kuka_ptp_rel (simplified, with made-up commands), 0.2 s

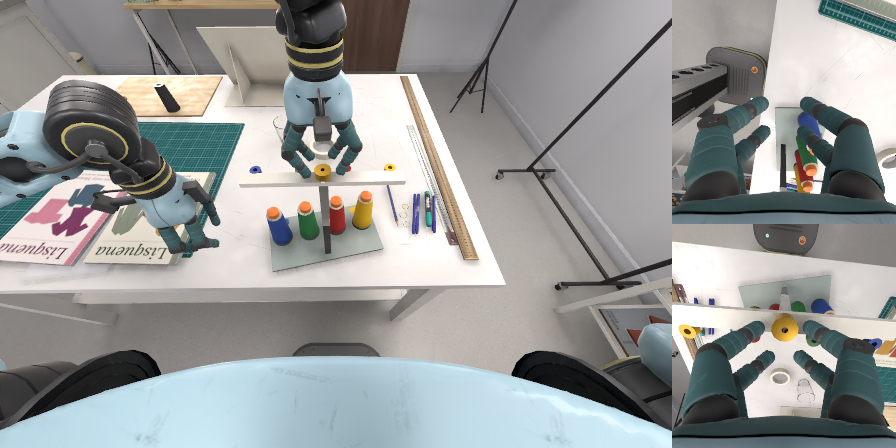R joints 148 2 -125 89 -28 74 141, 404 24 307, 1 0 -100, -12 99 0, 39, tips 19 -27 131, 19 27 131, -19 19 129, -19 -18 129. L joints 102 77 -90 137 -80 96 73, 334 249 195, 1 0 -100, 97 22 0, 32, tips 19 24 131, 19 -24 131, -19 -24 131, -19 24 131. Torso joints 721. Base. Head 0 57. Camera 122 2 557, 54 0 -84, 0 -100 0

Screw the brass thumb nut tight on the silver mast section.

R: PTP_REL {A1 -3.83, A2 1.45, A3 4.82, A4 -0.46, A5 -4.99, A6 2.08, A7 -18.43}
R: GRIP(39.2)
R: SET_thumb({thumb_x 0.0, thumb_y 1.3, thumb_z 0.0})
R: SET_index({index_x 0.0, index_y -1.4, index_z 0.0})
R: SET_middle({middle_x 0.0, middle_y 1.4, middle_z 0.3})
R: SET_ring({ring_x 0.0, ring_y -2.9, ring_z 0.9})
L: GRIP(32.0)
